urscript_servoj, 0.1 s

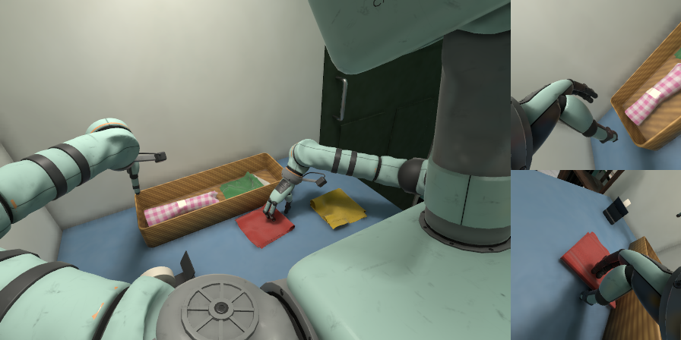R joints 57 33 -43 83 107 -85 -30, 519 -51 793, 5 2 -100, -13 99 1, 37, tips 13 14 105, 17 64 105, 3 64 105. L joints 94 81 -79 106 78 -67 76, 611 302 1002, 17 9 -98, -99 0 -17, 68, tips 13 1 105, 18 -80 105, 3 -80 105. Torso joints 196. Base. Camera -21 227 1370, 77 -31 -56, -42 -91 -8
servoj([1.0026, 0.5791, -0.7451, 1.4469, 1.8706, -1.4801, -0.5272]) # right
rq_move(139) # right
set_thumb([0.013, 0.014, 0.105]) # right
set_index([0.017, 0.064, 0.105]) # right
set_middle([0.003, 0.064, 0.105]) # right
servoj([1.6477, 1.4197, -1.3872, 1.8428, 1.3547, -1.1751, 1.3348]) # left
rq_move(39) # left
set_thumb([0.013, 0.001, 0.105]) # left
set_index([0.018, -0.080, 0.105]) # left
set_middle([0.003, -0.080, 0.105]) # left
set_torso([0.196])
set_base([0.000, 0.000, 0.0000])

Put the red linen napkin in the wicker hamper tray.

servoj([1.0019, 0.5687, -0.7448, 1.4364, 1.8693, -1.4742, -0.5344]) # right
rq_move(165) # right
set_thumb([0.013, 0.020, 0.105]) # right
set_index([0.017, 0.059, 0.105]) # right
set_middle([0.003, 0.059, 0.105]) # right
servoj([1.6480, 1.4190, -1.3871, 1.8411, 1.3556, -1.1749, 1.3335]) # left
rq_move(37) # left
set_thumb([0.013, 0.001, 0.104]) # left
set_middle([0.003, -0.080, 0.106]) # left
set_base([0.000, 0.000, -0.0001])
